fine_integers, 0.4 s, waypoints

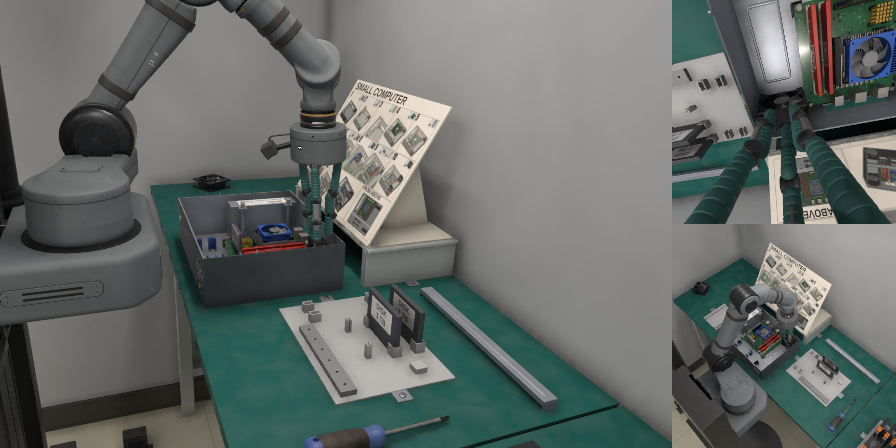R 458 117 111, 5 1 -100, -51 86 -2, 23. Base. Camera 105 -798 491, 37 86 -35, 93 -37 5
45774,11733,11052,-8188,29795,-75,2338,0,0,0

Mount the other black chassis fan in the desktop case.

44656,18146,13800,-9372,29151,35,8113,1,20,0
